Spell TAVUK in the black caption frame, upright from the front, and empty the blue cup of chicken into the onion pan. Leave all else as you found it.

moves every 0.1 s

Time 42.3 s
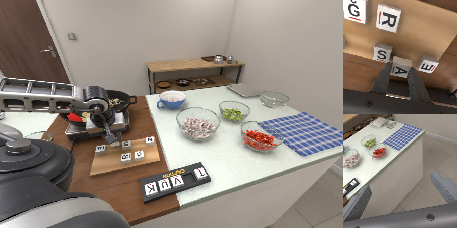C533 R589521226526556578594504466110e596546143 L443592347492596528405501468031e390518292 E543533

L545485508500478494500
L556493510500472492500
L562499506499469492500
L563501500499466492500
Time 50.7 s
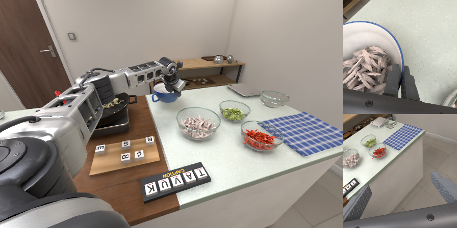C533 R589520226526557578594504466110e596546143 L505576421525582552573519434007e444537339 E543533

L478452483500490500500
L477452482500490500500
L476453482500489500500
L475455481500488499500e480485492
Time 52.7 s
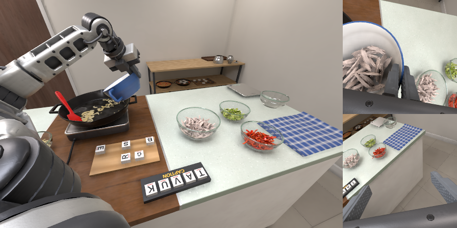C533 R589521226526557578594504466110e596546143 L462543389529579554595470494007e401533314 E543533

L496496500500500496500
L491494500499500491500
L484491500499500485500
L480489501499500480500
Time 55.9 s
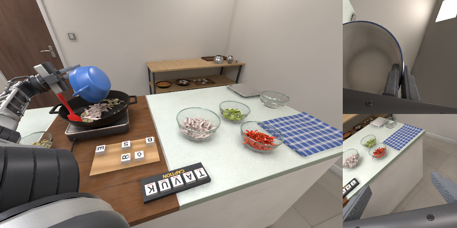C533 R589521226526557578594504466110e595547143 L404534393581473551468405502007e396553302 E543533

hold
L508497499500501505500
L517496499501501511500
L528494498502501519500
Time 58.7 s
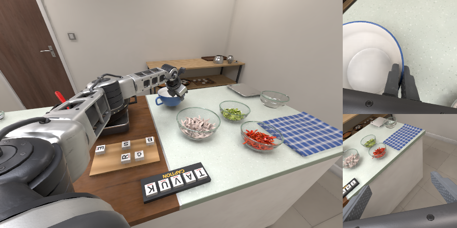C533 R589521226526557578594504466110e595546143 L511588425532582548565518426007e449541340 E543533

L506520508501503500500
L500512504
L499509502
L499506501
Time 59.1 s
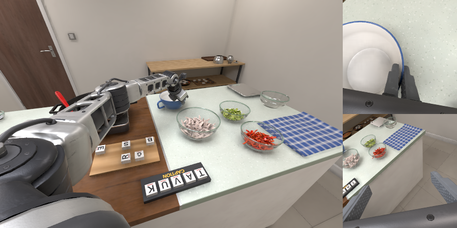C533 R589521226526557578594504466110e595546143 L512594426533581548564518426007e454544340 E543533

hold
L499499500
hold
hold
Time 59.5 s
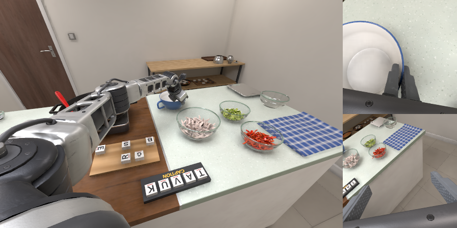C533 R589521226526557578594504466110e595546143 L512594426533581548564518426007e453544340 E543533

L500499500501500501500
hold
L500499501500500501517
hold
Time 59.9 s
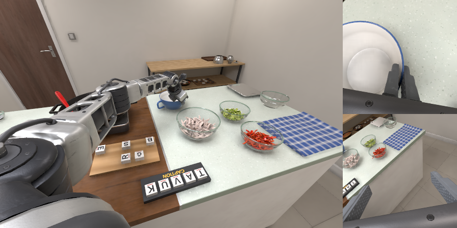C533 R589521226526557578594504466110e595546143 L512594426532582548564519426021e454544340 E543533

hold
hold
L499500500500500500512
L500491498500499500500
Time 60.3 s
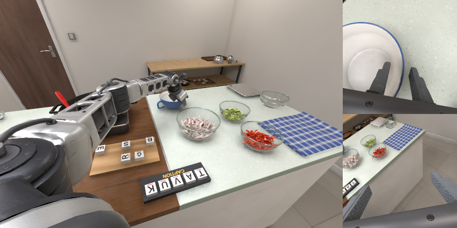C533 R589521226526557578594504466110e595546143 L512593426532582548564519426036e454544340 E543533

L501479497501499501540
L501467498501499501540
L500458500500500500540
L499451499499500500534
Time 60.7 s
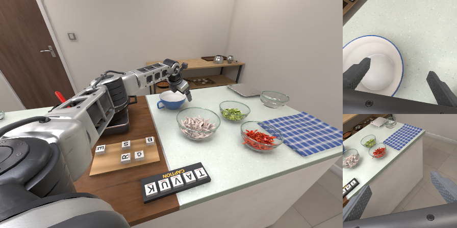C533 R589521226526557578594504466110e595546143 L512578426531581549565520426110e452539341 E543533

L498447497
L495447490500500500500
L492451482
L490466477
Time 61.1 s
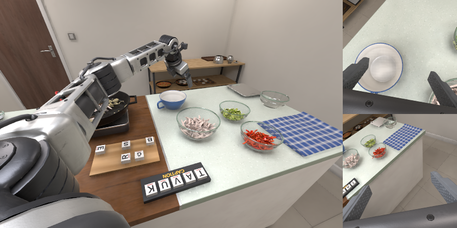C533 R589521226526557578594504466110e595546143 L510557420531581549565520427110e448530340 E543533

L491482476
L494495484
L498499493
hold
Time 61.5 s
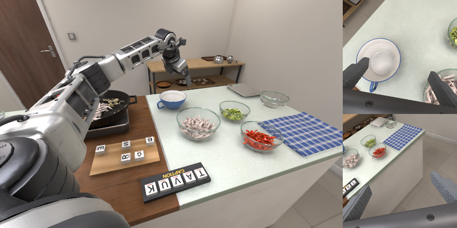C533 R589521226526557578594504466110e595546143 L508554414531582549565520427110e441530339 E543533

hold
hold
hold
hold
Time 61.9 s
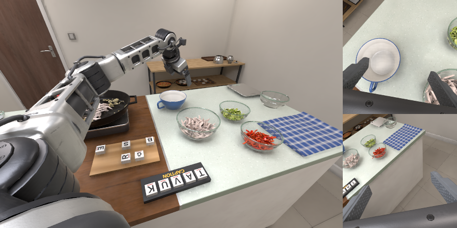C533 R589521226526557578594504466110e595546143 L508554414531582549565520427110e441530339 E543533

hold
hold
hold
hold
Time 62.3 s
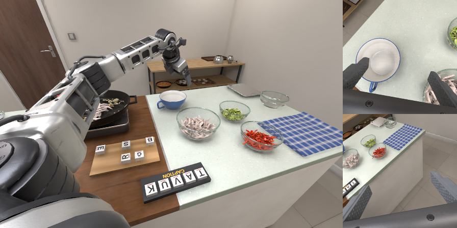C533 R589521226526557578594504466110e595546143 L508554414531582549565520427110e441530339 E543533

hold
hold
hold
hold
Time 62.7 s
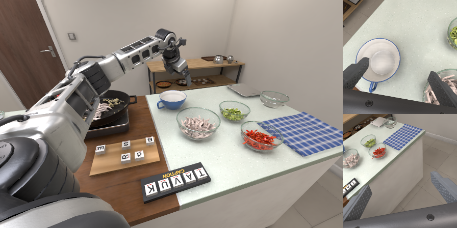C533 R589521226526557578594504466110e595546143 L508554414531582549565520426110e441530339 E543533

hold
hold
hold
hold
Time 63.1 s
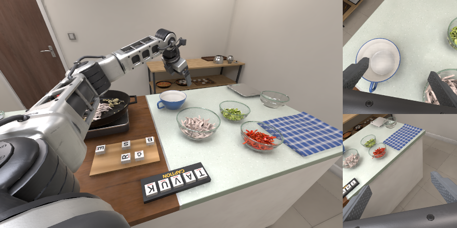C533 R589521226526557578594504466110e595546143 L508554414531582549565520426110e441530339 E543533

hold
hold
hold
hold
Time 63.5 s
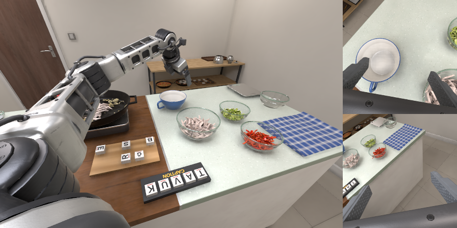C533 R589521226526557578594504466110e595546143 L508554414531582549565520427110e441530339 E543533

hold
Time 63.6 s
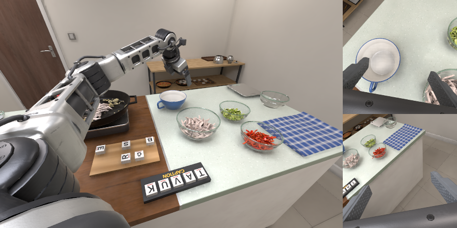C533 R589521226526557578594504466110e595546143 L508554414531582549565520427110e441530339 E543533

hold
hold
hold
hold
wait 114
done
